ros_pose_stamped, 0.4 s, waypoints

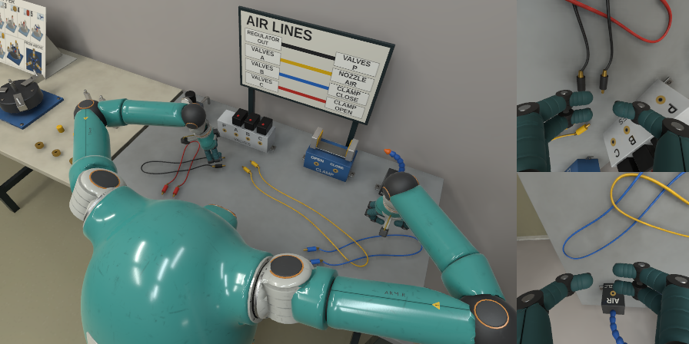R 409 -401 130, 31 -12 -94, 4 99 -11, 22, tips 0 -20 129, 12 19 131, -12 19 131. L 470 200 62, 35 -4 -94, 79 55 27, 22, tips 0 20 129, 12 -19 131, -12 -19 131. Base. Camera -218 -293 943, 58 28 -76, 45 -89 2
right_pose: {position: {x: 0.4090, y: -0.4006, z: 0.1304}, orientation: {x: 0.010, y: 0.986, z: -0.057, w: 0.158}}
right_gripper: {position: 0.0223}
right_thumb: {thumb_x: 0.0000, thumb_y: -0.0202, thumb_z: 0.1294}
right_index: {index_x: 0.0115, index_y: 0.0192, index_z: 0.1306}
right_middle: {middle_x: -0.0115, middle_y: 0.0192, middle_z: 0.1306}
left_pose: {position: {x: 0.4700, y: 0.2002, z: 0.0622}, orientation: {x: 0.469, y: 0.865, z: 0.069, w: 0.166}}
left_gripper: {position: 0.0223}
left_thumb: {thumb_x: 0.0000, thumb_y: 0.0201, thumb_z: 0.1294}
left_index: {index_x: 0.0115, index_y: -0.0193, index_z: 0.1307}
left_middle: {middle_x: -0.0115, middle_y: -0.0193, middle_z: 0.1307}
base: {forward: 0.0000, left: 0.0000, turn_left: 0.000}

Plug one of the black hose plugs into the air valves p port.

right_pose: {position: {x: 0.4095, y: -0.4002, z: 0.1306}, orientation: {x: 0.010, y: 0.986, z: -0.058, w: 0.158}}
right_gripper: {position: 0.0222}
right_thumb: {thumb_x: 0.0000, thumb_y: -0.0205, thumb_z: 0.1294}
right_index: {index_x: 0.0115, index_y: 0.0194, index_z: 0.1307}
right_middle: {middle_x: -0.0115, middle_y: 0.0194, middle_z: 0.1307}
left_pose: {position: {x: 0.4943, y: 0.2211, z: -0.0023}, orientation: {x: 0.420, y: 0.907, z: 0.000, w: 0.002}}
left_gripper: {position: 0.0225}
left_index: {index_x: 0.0115, index_y: -0.0196, index_z: 0.1308}
left_middle: {middle_x: -0.0115, middle_y: -0.0196, middle_z: 0.1308}
base: {forward: -0.0002, left: 0.0001, turn_left: 0.000}
